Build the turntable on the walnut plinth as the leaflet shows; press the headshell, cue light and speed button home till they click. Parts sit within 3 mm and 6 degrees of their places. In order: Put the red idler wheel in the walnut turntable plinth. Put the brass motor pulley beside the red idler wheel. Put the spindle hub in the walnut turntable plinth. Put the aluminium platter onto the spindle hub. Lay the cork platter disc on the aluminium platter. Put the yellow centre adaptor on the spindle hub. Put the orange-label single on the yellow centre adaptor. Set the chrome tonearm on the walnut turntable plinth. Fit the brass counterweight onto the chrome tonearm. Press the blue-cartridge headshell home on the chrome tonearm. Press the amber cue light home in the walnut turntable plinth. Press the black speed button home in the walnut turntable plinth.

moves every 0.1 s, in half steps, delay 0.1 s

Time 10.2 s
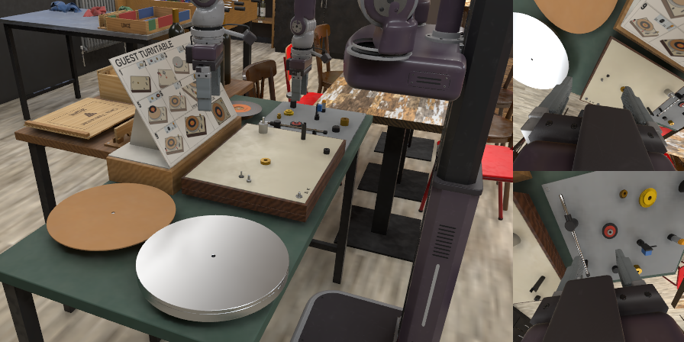C527 R539625627500600500538500593062e548497620 L476586498500600501509499600094e513469495

R502572529 L508536403500478500500
R501558523 L509536405500478500500
R501542518 L506534410498478501500
R502530514 L508532414498480501500
R502514506 L507526427498484501500
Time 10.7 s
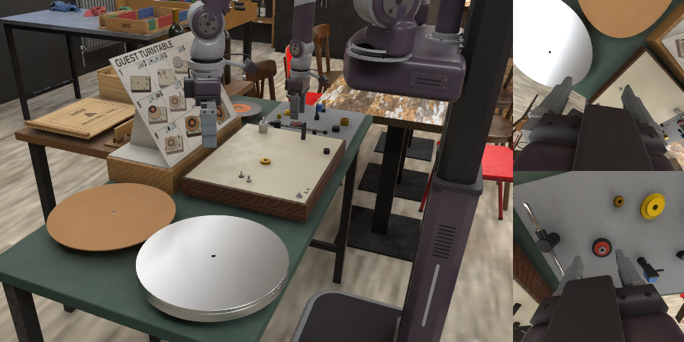C527 R539643635500600500538500593062e547517627 L478597470500600501486499599094e507477475

Re507508494 L505520440498486501500
Re506500492 L505516455498490501500
Re506500492 L503512470498492501500
Re506502492 L502506485
Re506502492
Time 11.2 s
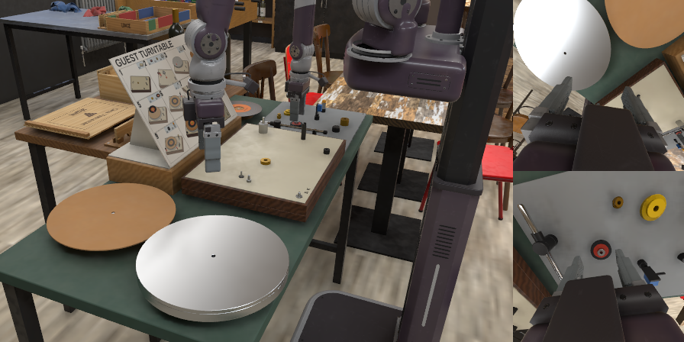C527 R539643635499600501538499593062e548517628 L479602460499600501478499597094e506480468

Re507504494 L502496499
Re507504494
Re507504494
Re507504494
Re507504494
Re507504494
Re507504494
Re507504494
Re508500493 L504498499
Re508500493
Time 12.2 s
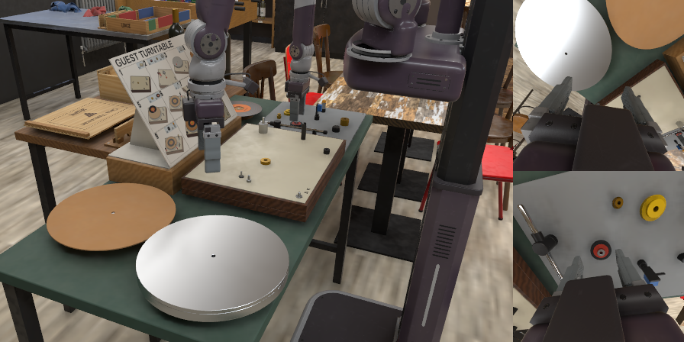C527 R539643635499600501538500593062e547517628 L479601459499600500478499597094e506480468

Re508500493
R502498501e508502493 Le498500501
hold
hold
R503510503
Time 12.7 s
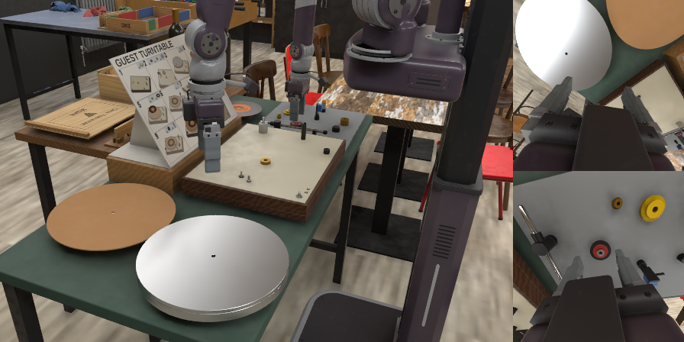C527 R539643635499600501538500593062e549518627 L479601459499600500478499597094e506480468

R505524509
R504532507
R503530503
R502518499
hold
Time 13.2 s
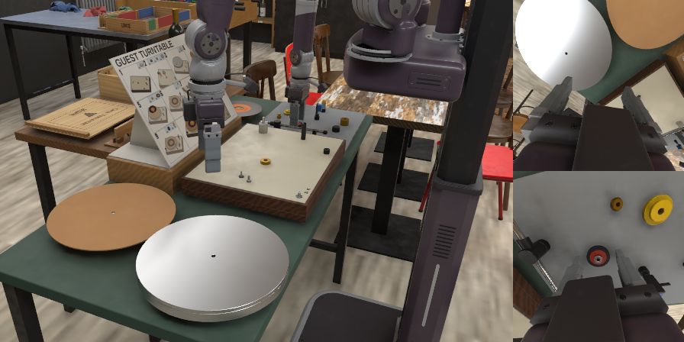C527 R540650636499600500538500593062e550525627 L479601459499600500478499597094e506480468

hold
hold
hold
R502498499500500500460
R502498499500500500460
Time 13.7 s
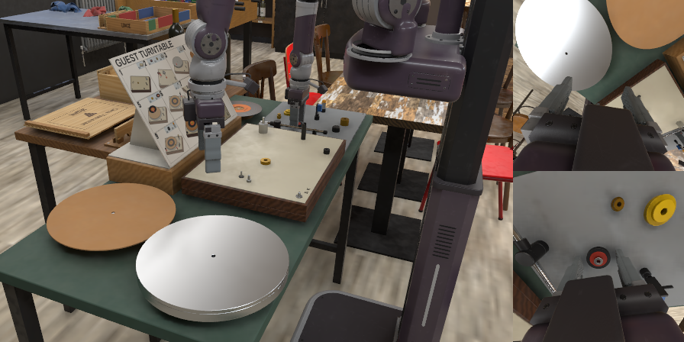C527 R540650636499600500538500593062e550525627 L479601459499600500478499597094e506480468

R502500499500500500460
R502500499500500500490
R502500499500500500490
R502500499500500500490
hold
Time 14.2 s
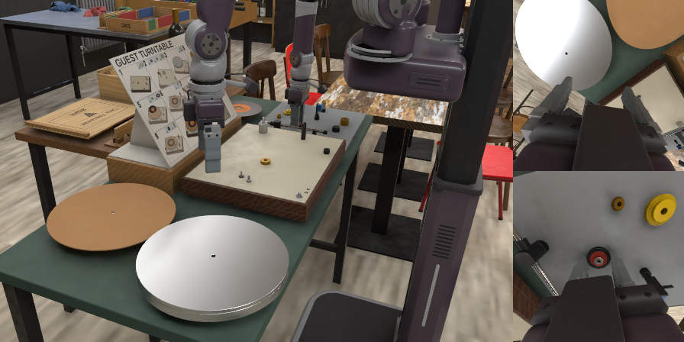C527 R540650636499600500538500593043e549525628 L479601459499600500478499597094e506480468

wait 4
Re507502494 Le498500501
Re514504485 Le496500501
Re516506485
Re519506480 Le501502502
R501488498
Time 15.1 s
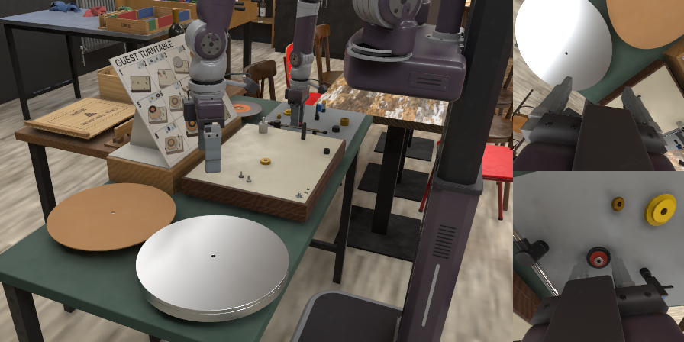C527 R540650636499600500538500593043e552525625 L479601459499600500478499597094e506480468

R499464490e508470479
R492444473e498446473 Le498498499
R484432446
R480428427
R478426419
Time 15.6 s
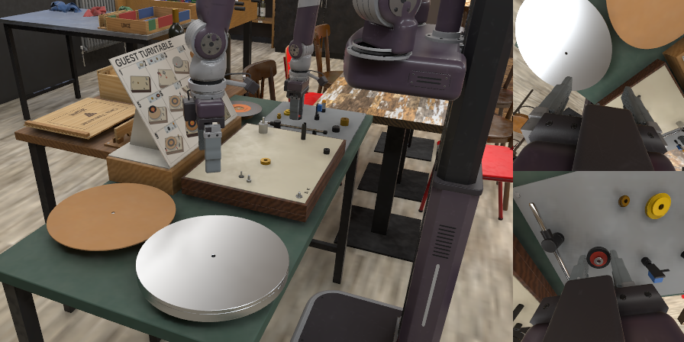C527 R538639630499600501538500593043e552515618 L479601459499600500478500597094e506480468

R475430416
R473438412
R473450410
R471462402
R469476399
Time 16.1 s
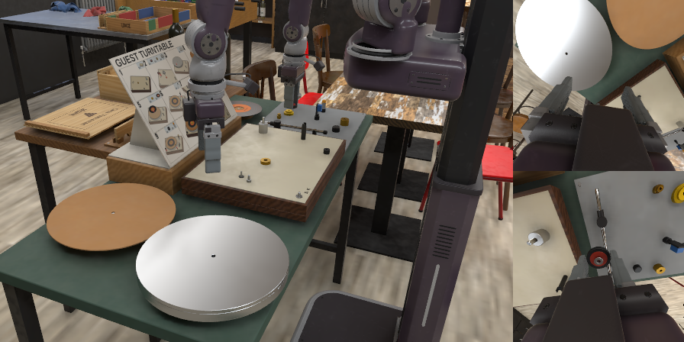C527 R531622607499600501538499593043e548498599 L479601459499600500478499597094e506480468

R468488395
R470496394500500500500e488502420 Le499500498
R470500394
R470502392
R470504394
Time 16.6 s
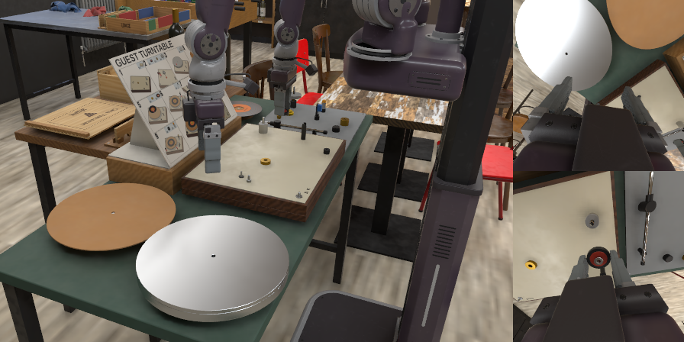C527 R521619576499600502538498593043e543497573 L479602459499600500478499597094e506480468

R468508393
R470512394
R471512396
R468512395
R470514394
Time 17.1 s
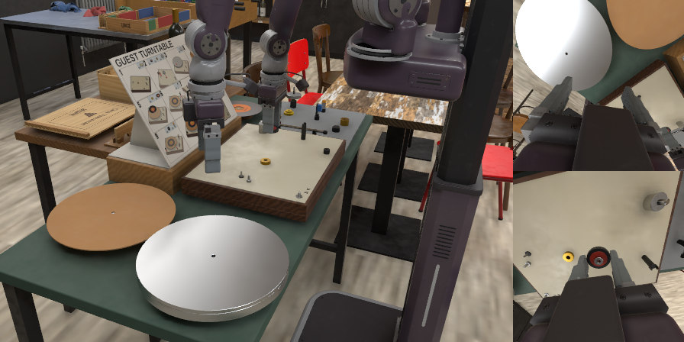C527 R513622550499600502538499593043e541502558 L479601459499600500478499597094e506480468

R470514394
R469514397
R469514399
R474512408
R478510421
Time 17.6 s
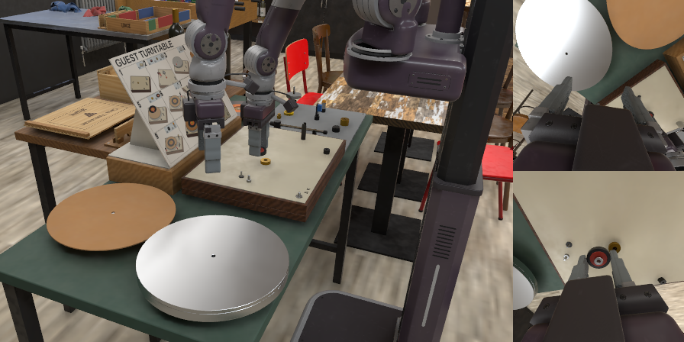C527 R504626521500600502538499593043e540513541 L479601459499600500478499597094e506480468

R483510436
R489512457
R494510475
hold
hold
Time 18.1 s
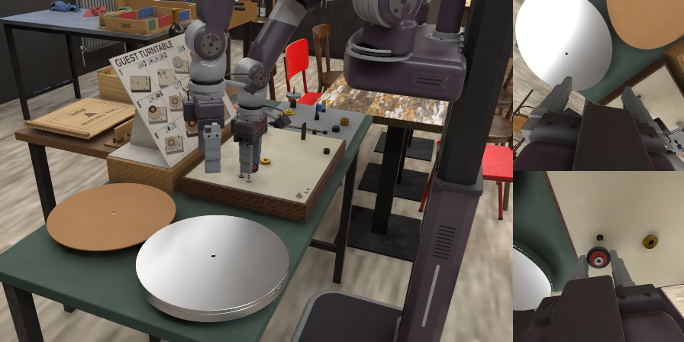C527 R500629506499600501538499593043e540522534 L479601459499600500478499597094e506480468

hold
hold
hold
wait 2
R503506497
R502514493
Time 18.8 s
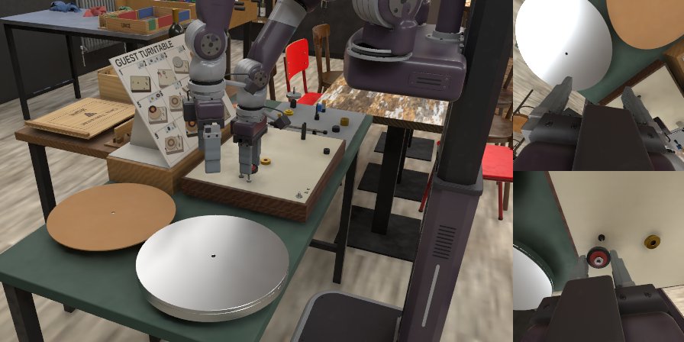C527 R500630506499600501538500593043e540523534 L479601459499600500478499597094e506480468

R503516495
R504514499
R502508499
hold
hold
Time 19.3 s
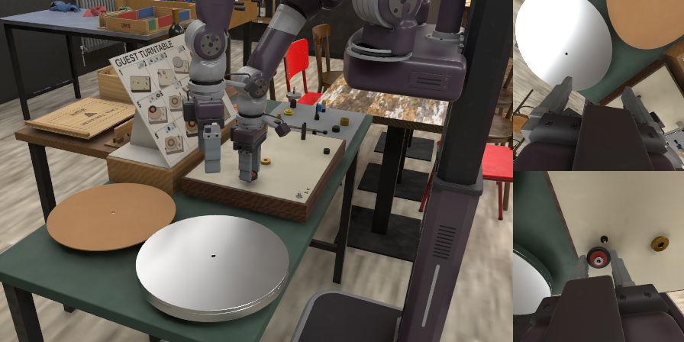C527 R500633505499600501538500593043e540527533 L479602459499600500478499597094e506480468

hold
hold
R502506501
R502514501
R502510501
hold
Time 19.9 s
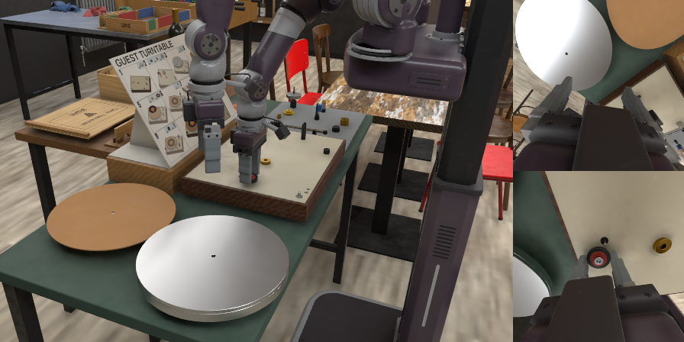C527 R499635505499600501538500593043e540529533 L479601459499600500478499597094e506480468

hold
R504500501500500500513
hold
hold
R502498501
hold
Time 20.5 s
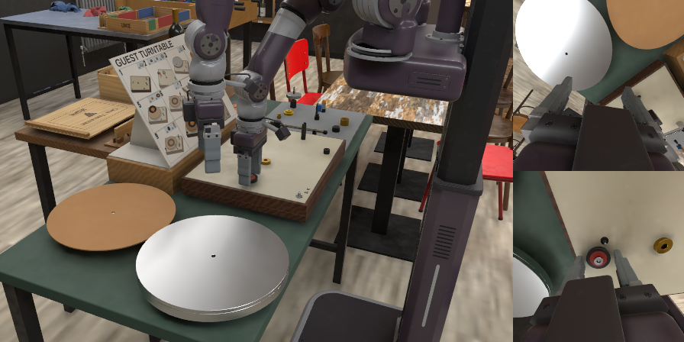C527 R500635505499600500538500593056e540529533 L479601459499600500478499597094e506480468

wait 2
R502472506
R505448515
R511450549500502500500
R515466585500504500500
R519476605500506500500
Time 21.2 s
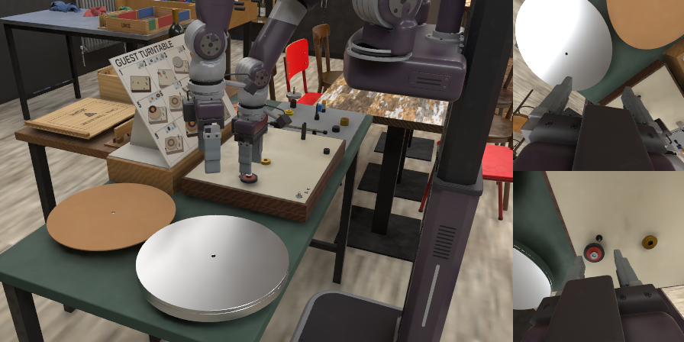C527 R501627512499600500539500592056e540516538 L479602459499600501478499597094e506480468

R521482611502506499500
R521484611502506499500
R520486607502506499500
R520486609502506499500
R521486611501506498500
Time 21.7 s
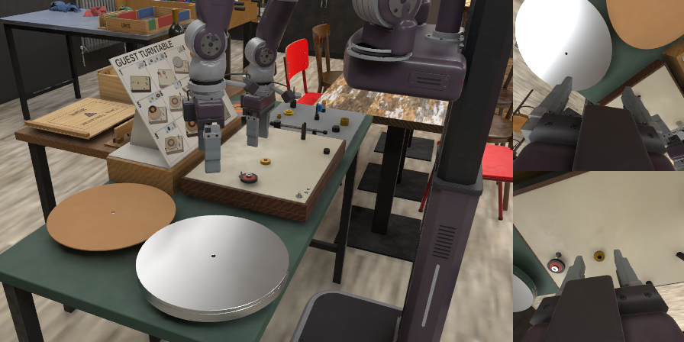C527 R505623541499600500543501590056e539505555 L479602459499600501478499597094e506480468

R523486610499506498500
R523488610500506500500
R521490611502506499500
R521492611502506499500
R518494609502506499500
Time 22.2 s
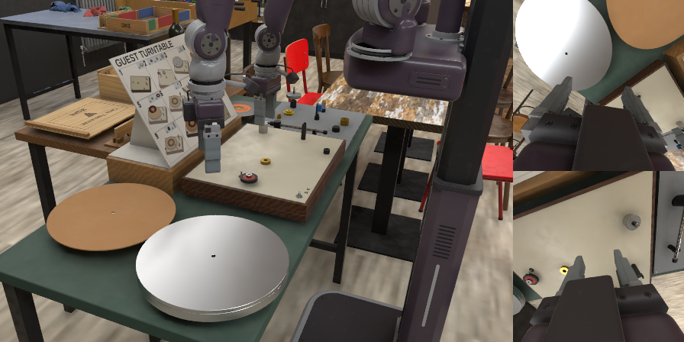C527 R510620568499600499548501588056e539500571 L479601459499600501478499597094e506480468

R521496611504506499500
R521502611504506499500e515506571 Le498500501
R520510609502506499500
R521516611502506501500
R520524607502506501500
